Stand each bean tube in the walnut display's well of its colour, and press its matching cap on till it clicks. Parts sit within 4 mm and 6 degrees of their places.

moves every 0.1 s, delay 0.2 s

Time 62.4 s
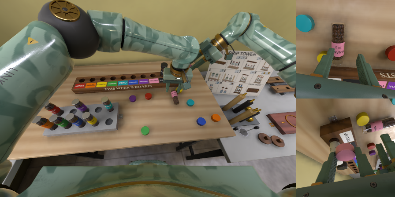C556 R552581363441580501497500400036e608546295 L533600330502600502400502503044e467523306 E500556

L503500499
hold
R500500499
hold
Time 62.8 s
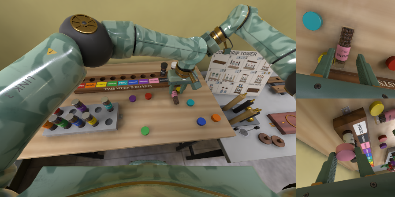C556 R551579368440580505492500400036e606546297 L536601330500600500400500492044e470526306 E500556

L500501500
L502509500e500510500
L504517499e501519500
L503521499
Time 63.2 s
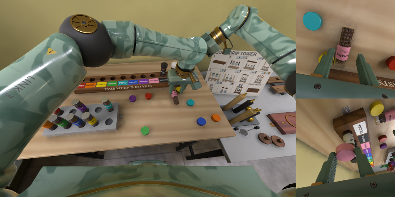C556 R551579368440580505493500400036e606546297 L536601330500600500400500493044e470528306 E500556

L501521499
L500516499
L500510500
L499505500
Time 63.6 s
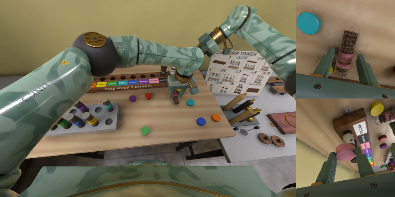C556 R551579368440580505493500400036e606546297 L537610330500600500400500493044e471535306 E500556

L499502500501500500500
hold
L500499499500500500476
hold
